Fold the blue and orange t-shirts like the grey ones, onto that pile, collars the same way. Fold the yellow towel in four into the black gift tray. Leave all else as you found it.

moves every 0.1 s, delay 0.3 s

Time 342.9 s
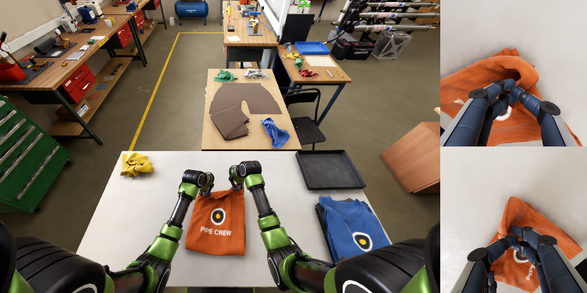C552 R520712347500599483561487422000t500499644i512504647m488498644e552657258 L483718342500599488561510578000t500503645i512494647m488504645e447658251 E500552

R500511513484503499500 L499499514481497501500
R500512511485503499500 L499501513482497501500
R499513511486503499500 L499504512482497501500
R499516511486504498500 L499509512483497502500
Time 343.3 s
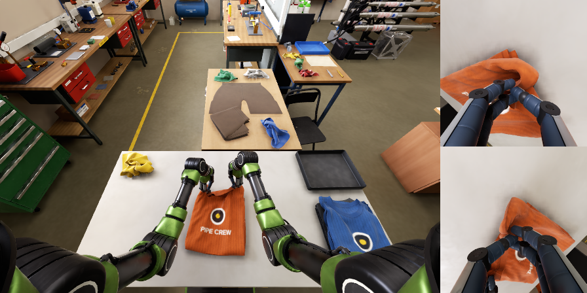C552 R520715352500594466558472424000t500499644i512504647m488498644e549653271 L482718347500595467559527577000t500503645i512494647m488504645e451655265 E500552

R499518510487504498500 L499513512483496502500
R500520510487504498500 L499517511484496502500
R500520508488503498500 L499519510485497502500
R500514505491502498500 L499514506489498502500
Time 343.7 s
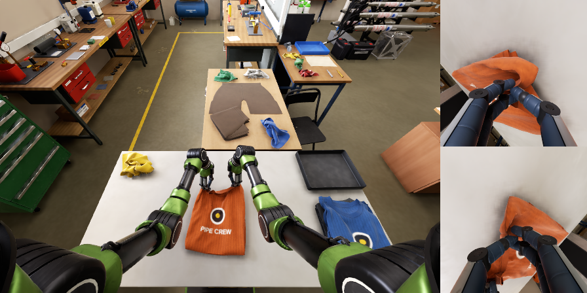C552 R520720356500587450555458428000t500499644i512504647m488498644e546647286 L482720351500586448555543571000t500503645i512494648m488504645e453649282 E500552

hold
R500502498
hold
hold
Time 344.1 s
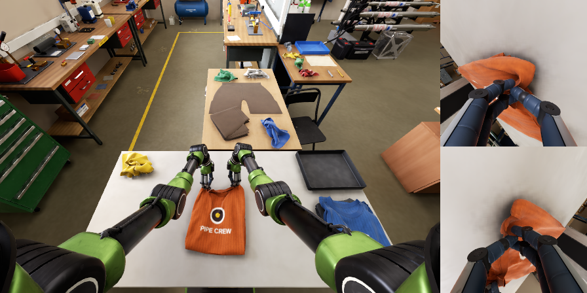C552 R520726358500579438551447433000t500499644i512504647m488498644e543634303 L482726353500575434552556564000t500503645i512494648m488504645e457636301 E500552

hold
hold
R500500500501500501500 L500501500501500500500
R501501500502500501500t500518488i500482489m500489493 L500502500502500499500t500480486i500519489m500511492
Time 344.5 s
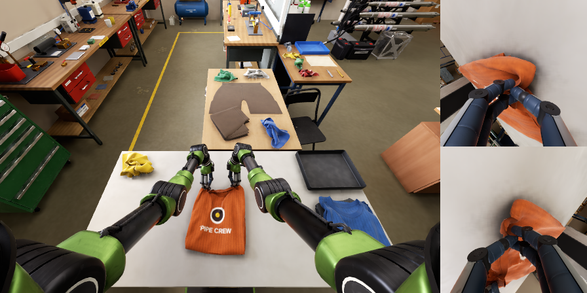C552 R520727358500579438551447432000t500499644i512504647m488498644e543634304 L482726354500576434552556565000t500503645i512494648m488504645e457636302 E500552

R501502500503500501500t500497498i500501497m500508500 L500502501503501499500t500501496i500500496m500491499
R501501500503499500500t500479502i500518499m500520502 L499502503504501499500t500520501i500485499m500477502
R500500502503499500500t500477502i500521499m500525502 L499501505504501500500t500523502i500479500m500473502
R500500503503499500500t500474503i500521500m500522503 L499500506504500500500t500524503i500480501m500477503
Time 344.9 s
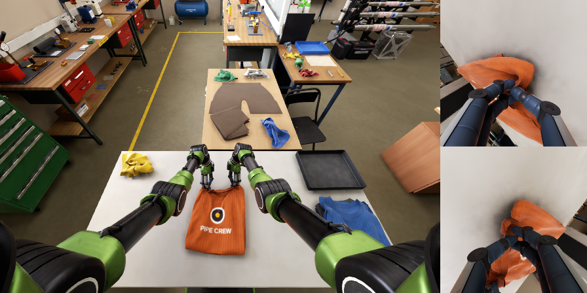C552 R520727358500579439552448432000t500499643i512505647m488499644e543634303 L482726354500576435552555565000t500503644i512494647m488503645e457636302 E500552

R501500505503500500500t500488501i500510500 L499499508504500500500t500511501i500490500
R502499506504499501500m500505500 L499499509505501499500i500497500m500495500
R502496509507498502500t500501500 L498497512508502499500
R503492511510497502500t500501500i500499500 L498493514511503498500t500499500
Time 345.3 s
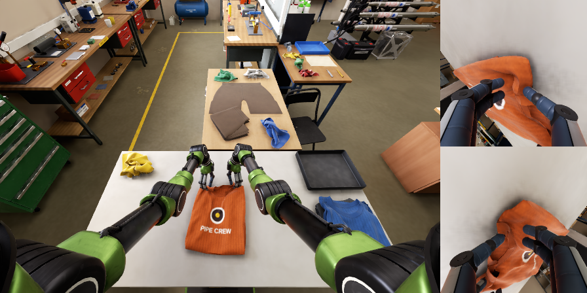C552 R520728359500581442553451431034t500474645i512526646m488523647e544635303 L482727356500579439553552567034t500527645i512474647m488476647e457636302 E500552

R504488512512496503500 L497490515514504497500
R505485511513495503500 L496486514515506497500
R506483507515492503500 L495484508516509496500
R508481502516489503500 L495482503517512496500
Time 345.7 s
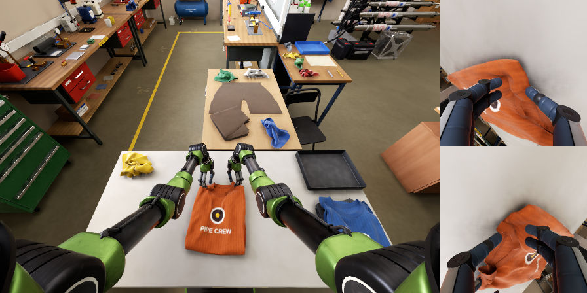C552 R521727363500586449555457428037t500472646i512527646m488526647e544637300 L481726361500584446555545570037t500528646i512473647m488474647e456637300 E500552

R510479497517487504500 L493479498517514495500
R511476493517487504500 L492476495518515495500
R513473489517487504500 L491473493518515495500
R513472487516487504500 L490472492517515496500
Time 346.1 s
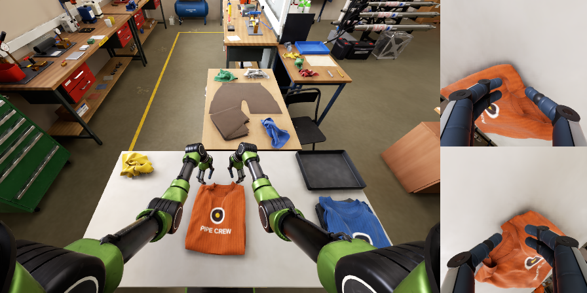C552 R523721366501593464563472428037t500472646i512526646m488526647e547644291 L480721364499593463564529571037t500527646i512473647m488474647e454644291 E500552

R510479490511491503500 L492479494512511497500
hold
R502496498502498500500 L498496499
hold
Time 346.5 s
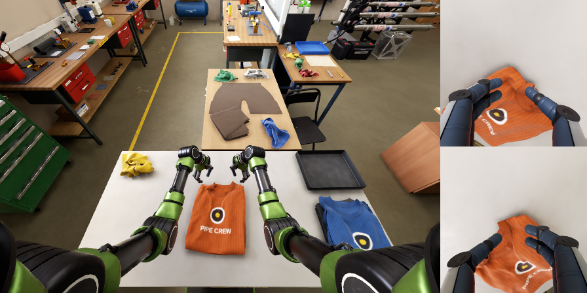C552 R527713364500599483575489434036t500472646i512526646m488526647e550651277 L477713364499599483577511563037t500527646i512473647m488474647e450651278 E500552

hold
hold
R502500489502495502500t500495500i500505500m500506500 L497499490502506498500t500506500i500495500m500495500
R504501481504490503500 L493500483504513497500
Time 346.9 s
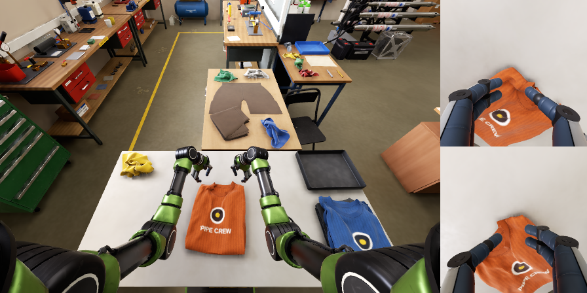C552 R528711363500599486577491436036t500472646i512526646m488526647e551653273 L476711363500599486579509561037t500527646i512473647m488474647e449652274 E500552

R506502475505486504500 L491502477505518496500
R506503474506484504500 L490503475506520496500m500498500
R506504474506484504500 L491504476506521495500
R505505474506484504500 L491505477506521495500
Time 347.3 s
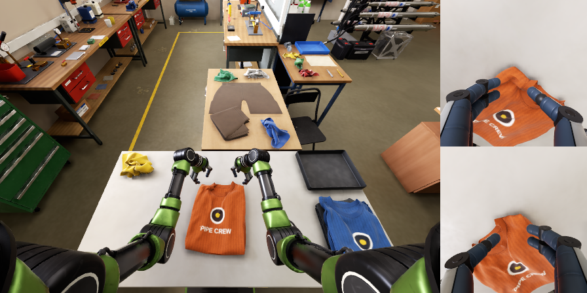C552 R529712360499599489581494441045t500468646i512530646m488531647e552654270 L475711360501599488584506554046t500532646i512469647m488470647e448653272 E500552

R505506474505483504500 L492507477505521495500
R504508473505482504500 L493508476505521496500
R503510471504481504500 L494510475504521496500
R503512470504481504500 L495512475504521496500
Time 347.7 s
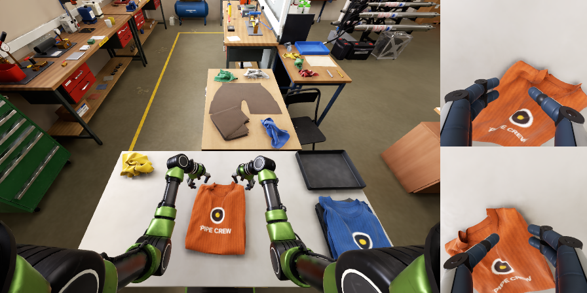C552 R530713352496600495590502457047t500468646i512531646m488532647e554656262 L472713353504600495595498532048t500533645i512468647m488469647e446656265 E500552

R503514471504480504500 L495515475503521496500
R502516472503481504500 L496516477503520496500
R501512480502486503500 L498512484502514497500
hold
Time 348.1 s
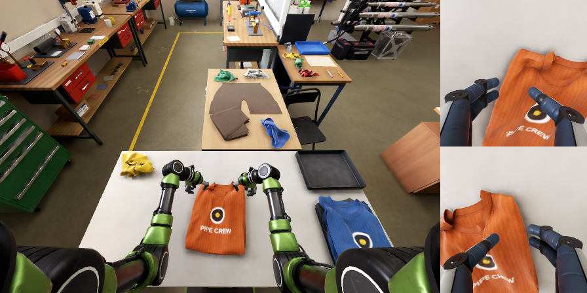C552 R532717342492600499598508481047t500468646i512531646m488532647e555658252 L469717344509600499599492505048t500533645i512468647m488469647e445657258 E500552

R500502496
hold
hold
hold
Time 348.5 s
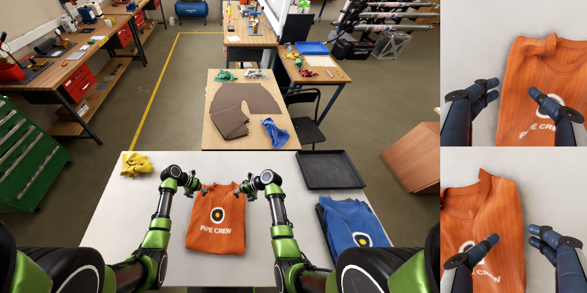C552 R532720337489599500599511493047t500468646i512531646m488532647e555658250 L469720341511599500599489493048t500533645i512468647m488469647e445657256 E500552

R500506498 L500507498
R499514497 L500514497
R499520497 L500520497
R499522497 L500521497
R499521498 L500522497
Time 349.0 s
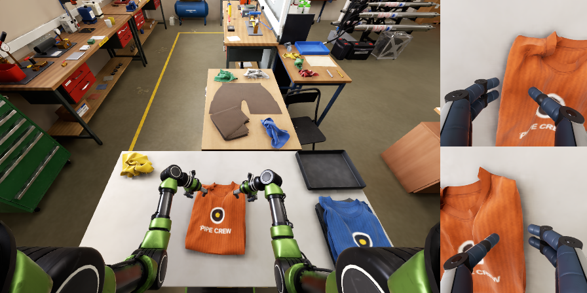C552 R532721337489599500599511493047t500468646i512531646m488532647e555658250 L469721340511599500599489493048t500533645i512468647m488469647e445657256 E500552

R499520497 L500521497
R499514498 L500514498
L500507499501500501500
hold
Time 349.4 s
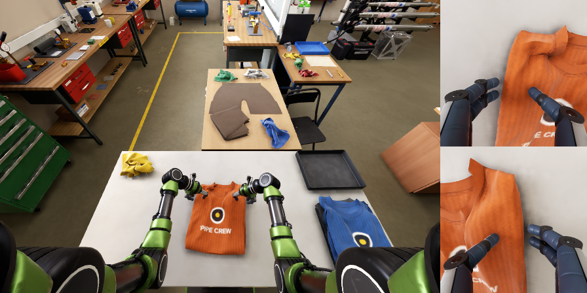C552 R531728336489599500599511493047t500468646i512531646m488532647e555658250 L469728340511599499599489493048t500533645i512468647m488469647e445657257 E500552

hold
Rt500499500
hold
R500501499 L500500499
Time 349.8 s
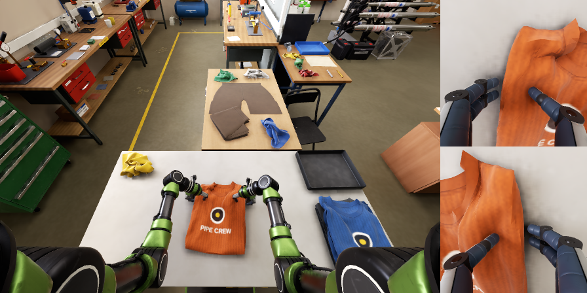C552 R531732336489599500599511493047t500468646i512531646m488532647e555658251 L469732340510599500599490493048t500533645i512468647m488469647e445657257 E500552

R500502499 L500501499
R500503499 L501502499t500499500
R500503499 L501503499
R500503499 L501503499
R500503499 L500503499
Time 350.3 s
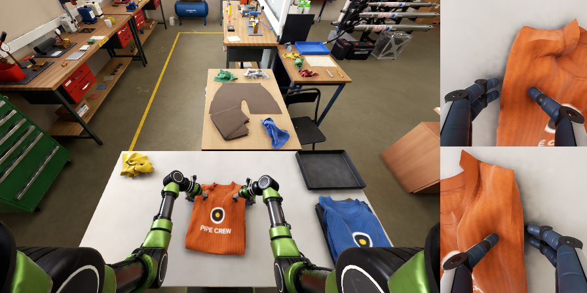C552 R531732336489599500599511493047t500467646i512531646m488532647e555658251 L469732340510599500599490493048t500533645i512468647m488469647e445657257 E500552

R500503499500500499500
Lt500501500
hold
hold
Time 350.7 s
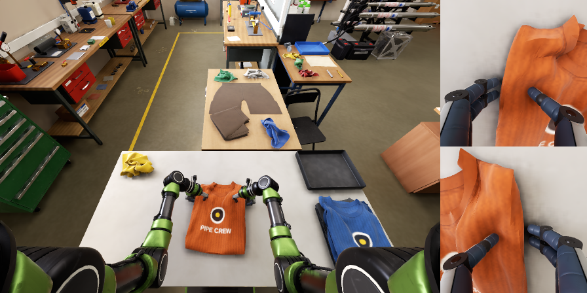C552 R531733336489599500599511493047t500467645i512531646m488532647e555658251 L469732340511599500599489493047t500532645i512468647m488469647e445657257 E500552

Lt500501501
R499501499t500505500i500496500m500495500 Lt500496501i500505500m500505500
L501502499
R498501499i500496500m500495500 L502502499t500495500i500505500m500505500
R498502499t500505500i500496500m500495500 L503502499t500494500i500505500m500505500
R498502499t500505500i500496500m500495500 L503502499i500505500m500505500
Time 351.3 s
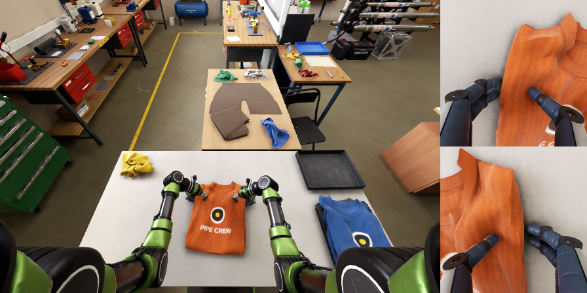C552 R531733336489599500599511493046t500468645i512531646m488531647e555658251 L469733340511599500599489493046t500532645i512469647m488469647e445657257 E500552

R498502499t500505500i500496500m500495500 L503502499t500495500i500505500m500505500
R498502499t500505500i500496500m500495500 L502503499t500494500i500505500m500505500
R498503499t500505500i500496500m500495500 L502503499i500505500m500505500
R498503499t500505500i500496500m500495500 L503503499t500499500i500505500m500505500
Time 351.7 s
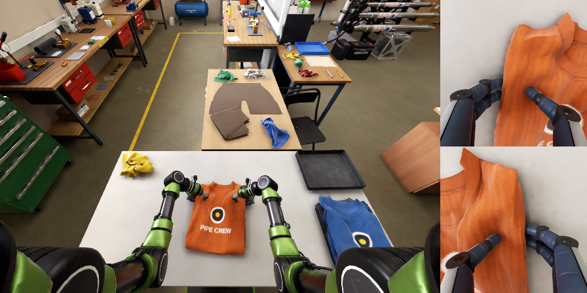C552 R530733336489599500599511493036t500471645i512526646m488525647e555658252 L470732340511599500599489493035t500528646i512476647m488476647e445657258 E500552

R498503499t500499500i500496500m500495500 Li500505500m500505500
R498503499t500499500i500496500m500495500 L503503499t500501500i500505500m500505500
R498503498i500496500m500495500 L503502499i500505500m500505500
R497502498i500496500m500495500 L504502499i500505500m500506500
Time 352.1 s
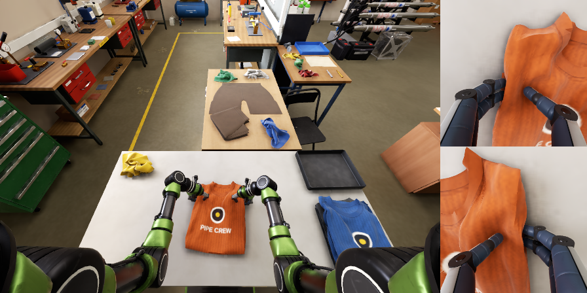C552 R529733337489599500599511493028t500475645i512521646m488519647e555658252 L471732340511599500599489493027t500525646i512481647m488481647e445657258 E500552

R497502498i500495500m500494499 Li500505500m500506500
Ri500495500m500494500 L503503499i500505500m500506500
R498503498i500495500m500494500 Li500506500m500507500
Ri500495500m500495500 Li500506500m500507499
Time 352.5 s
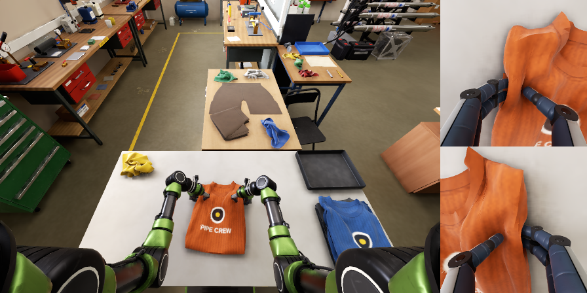C552 R529733336489599500599511493023t500475645i512517647m488514647e555658252 L472732340511599500599489493020t500524645i512487647m488487647e445657258 E500552

Ri500495500m500493500 Li500506500m500508499
R499502499i500494500m500493499 Li500506500m500508499
Ri500494500m500493499 Li500504499m500505499
R500503499i500494500m500493499 Lt500487496i500511494m500511494
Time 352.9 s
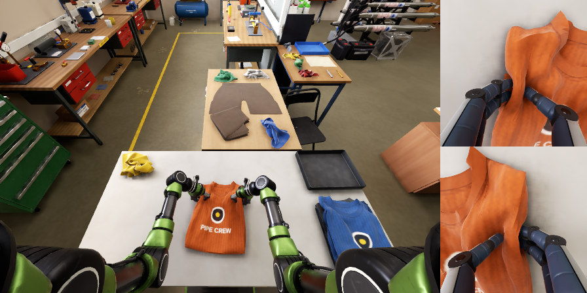C552 R528733336489599500599511493018t500475645i512512647m488509647e555658252 L472732340511599500599489493015t500525645i512493647m488492648e445657258 E500552

Ri500493499 Lt500475491i500518490m500519489
Ri500493499 Lt500469485i500522486m500524485
Rt500507499i500493497m500492496 Lt500473487i500519488m500521487
Rt500520493i500486492m500484491 Lm500521488
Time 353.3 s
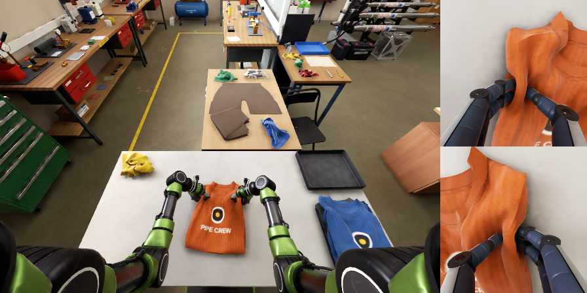C552 R528733336489599500599511493014t500474645i512507648m488504648e555658252 L473732340511599500599489493010t500524645i512497646m488496647e445657258 E500552

Rt500530487i500479487m500477486 Li500519489
Rt500529487i500480488m500478487
Rm500479487
hold
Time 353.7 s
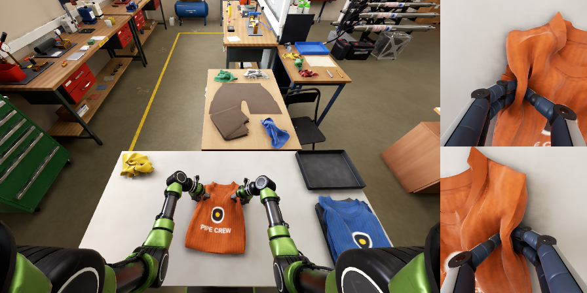C552 R528733336489599500599511493003t500478644i512500645m488498645e555658252 L473733340511599500599489493002t500519643i512500644m488499645e445657258 E500552

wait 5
R500493498502500499500 L499493497501500501500
R500483497503500498500 L499484496503499502500
R500475497504500498500 L499476496504499502500
R500471496505500497500 L499472495505499502500
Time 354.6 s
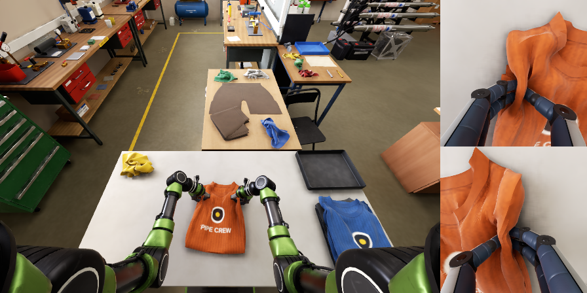C552 R528733336489599500599511493002t500479643i512499644m488498645e555658251 L473733340511599500599489493002t500519643i512500644m488499645e445657257 E500552

R501471497505500497500 L499471495505499502500
R501472497505499498500 L500473495504499502500
R500480498 L500481498503499502500
R500489499502500499500 L500490499
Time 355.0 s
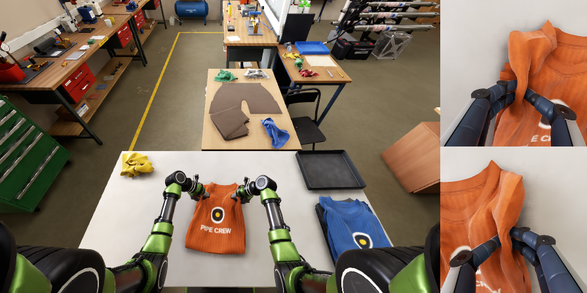C552 R528725335492600505599508494002t500479643i512499644m488498645e555658245 L472725339509600505599492493002t500519643i512500644m488499645e445658251 E500552

hold
hold
R500499499500500500500
hold
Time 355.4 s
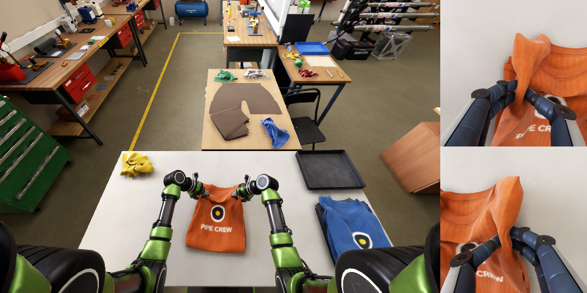C552 R528720335493599508600507495002t500479643i512499644m488498645e555658244 L472720338507599508600494494002t500519643i512500644m488499645e445658249 E500552

R500504499499500500500 L500504500499500498500
R500513501497500501500 L500512502497501495500
R500521502494501501500 L499520503495502492500
R499526502493501502500 L499526504493502490500
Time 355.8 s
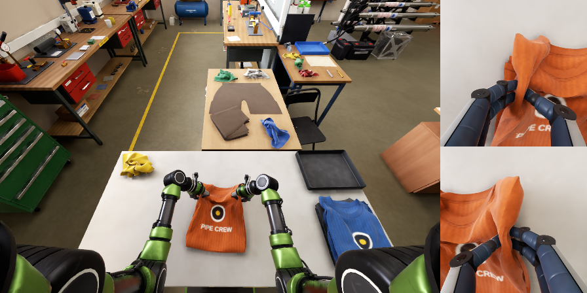C552 R528719335494599508600507494002t500479643i512499644m488498645e555658243 L472719338506599508600494494002t500519643i512500644m488499645e445658249 E500552

R499522501494501501500 L499522504494502491500
L500514502
R500505499
hold
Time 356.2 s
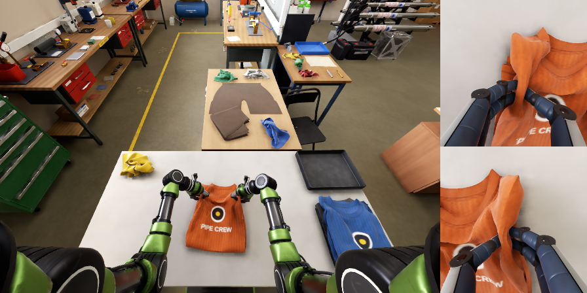C552 R528726336492600502599508493002t500479643i512499644m488498645e555658247 L472726339515599502599485493002t500519643i512501644m488500645e445657253 E500552

hold
hold
hold
hold
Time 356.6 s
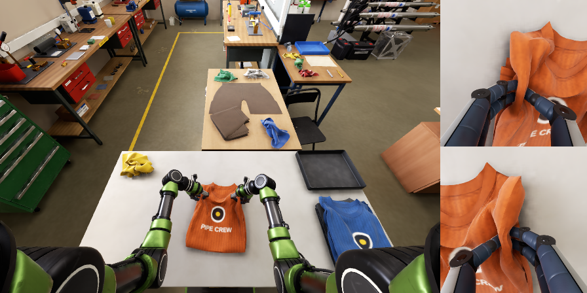C552 R528729336492600500599508493002t500479643i512499644m488498645e555658249 L472728340519598500598481493002t500519643i512501644m488500645e445657257 E500552

R500500500 L500500500
L500500500
hold
hold
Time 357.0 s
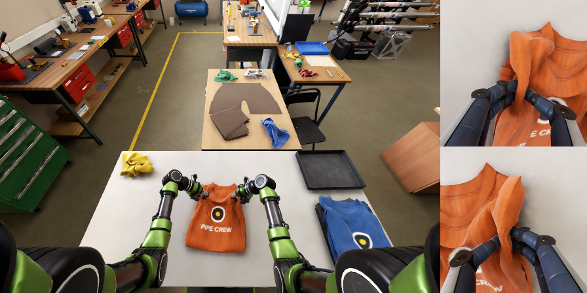C552 R528729336492600500599508493002t500479643i512499644m488498645e555658249 L472729340519598500598481493002t500519643i512501644m488500645e445657257 E500552

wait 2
L500501499t500477490i500515491m500516490
L499502499500500499500t500491497i500496499m500498498
L498503499t500507501i500477502m500477501
L498504499t500514502i500470502m500475501
L498504499500500499500t500518503i500470501m500470501
L498503499t500510502i500484501m500484501
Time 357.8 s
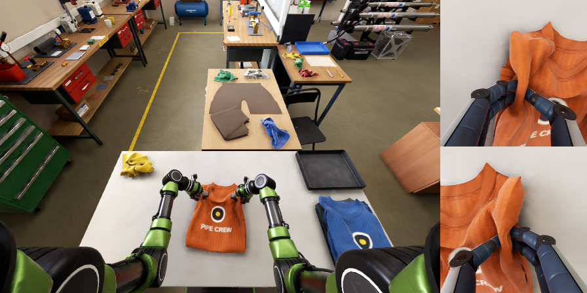C552 R528729336492600500599508493002t500479643i512499644m488498645e555658250 L472729340519598500598481493003t500519643i512499645m488498645e445657257 E500552

R500500499 L498502499500500499500i500494500
Lt500499500m500499500
Lt500499500i500501500
hold
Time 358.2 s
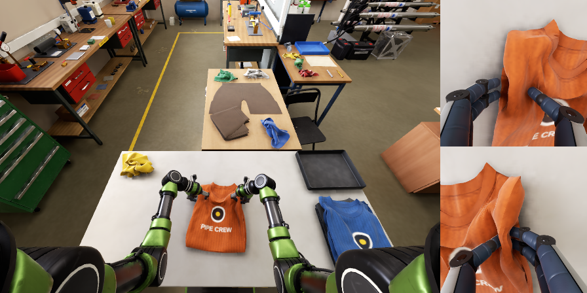C552 R528729336492600500599508493002t500479643i512499644m488498645e555658250 L472730340520598500598480493048t500533646i512468646m488469646e444657258 E500552

hold
hold
hold
L500499499
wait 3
L500503499
L500505499
L500505499
